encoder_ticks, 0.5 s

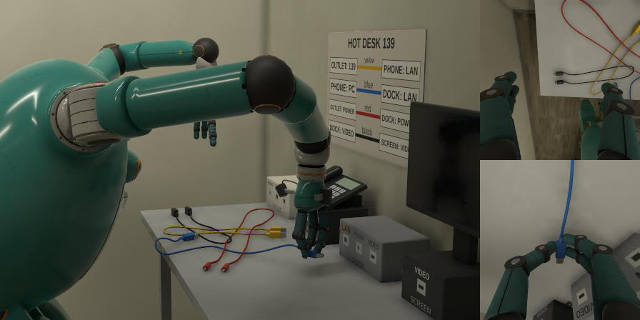R joints 118 68 -104 104 98 -66 18, 503 -216 49, -2 -1 -100, 78 63 -2, 8, tips 0 -12 145, 12 11 146, -12 13 146. L joints 104 100 -64 119 -72 94 -44, 420 335 216, 0 0 -100, 0 -100 0, 126, tips 0 75 145, 12 -74 147, -12 -74 147. Torso joints 390. Base. Camera -29 -1516 471, 28 95 -17, 96 -28 0
3388,2827,869,3235,3166,1293,2257,8,0,-12,145,12,11,146,-12,13,146,3236,3183,1323,3404,1224,3112,1550,126,0,75,145,12,-74,147,-12,-74,147,390,0,0,2048

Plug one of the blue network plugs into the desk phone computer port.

3404,2836,882,3240,3182,1268,2251,0,0,8,134,12,-6,139,-12,-4,138,3236,3183,1322,3404,1223,3112,1550,126,0,75,145,12,-74,147,-12,-74,147,390,0,0,2048
